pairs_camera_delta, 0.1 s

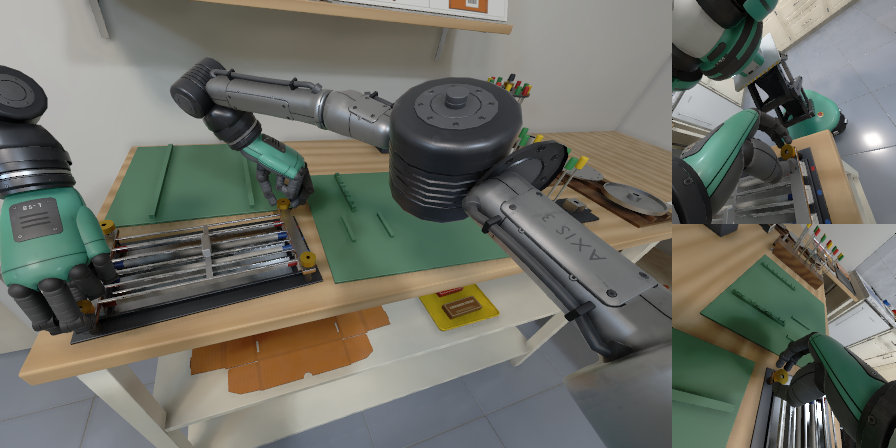R -98 -47 534, -10 76 64, 98 -3 18, 22, tips 14 27 124, 24 63 125, 6 66 125, -10 43 56, -22 42 51. L -300 98 325, -11 77 63, -55 -58 61, 22, tips 15 -26 124, 24 -62 124, 6 -64 125, -10 -42 56, -22 -42 51. Base. Head -22 25. Camera 1185, 10 -77 -63

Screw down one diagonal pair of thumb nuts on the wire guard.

R: position x=+1 y=-1 z=-1 rotation rx=+1.9 ry=-18.1 rz=-15.0 grip=+13 thumb thumb_x=+0 thumb_y=-8 thumb_z=-1 index index_x=+0 index_y=+9 index_z=+0 middle middle_x=+0 middle_y=+6 middle_z=+0 ring ring_x=+0 ring_y=-1 ring_z=+4 little little_x=+1 little_y=-1 little_z=+3 | L: position x=+1 y=+0 z=-1 rotation rx=+2.9 ry=-18.1 rz=-15.0 grip=+14 thumb thumb_x=+0 thumb_y=+7 thumb_z=+0 index index_x=+0 index_y=-9 index_z=+1 middle middle_x=+0 middle_y=-9 middle_z=+0 ring ring_x=+0 ring_y=+1 ring_z=+4 little little_x=+0 little_y=+2 little_z=+3 | base forward=+0 left=+0 turn_left=+0.0 | head pan=+0.1 tilt=-0.1
